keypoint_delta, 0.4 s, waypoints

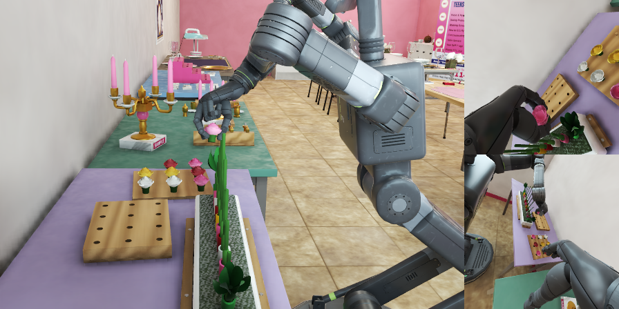R 146 105 1585, 0 100 0, -53 0 -85, 96, tips 15 -12 123, 21 106 124, 4 106 125, -13 107 122, -28 104 102. L -43 290 1121, -6 92 -39, 98 13 15, 21, tips 15 -26 124, 24 -64 126, 6 -60 125, -10 -42 58, -22 -41 53. Base. Camera 501, 1 29 96, 100 -3 0

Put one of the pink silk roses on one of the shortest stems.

R501499500500501500500501500 L516526469492495494521499495t501494499i499505499m500502500r500500500l501501501 B500501500
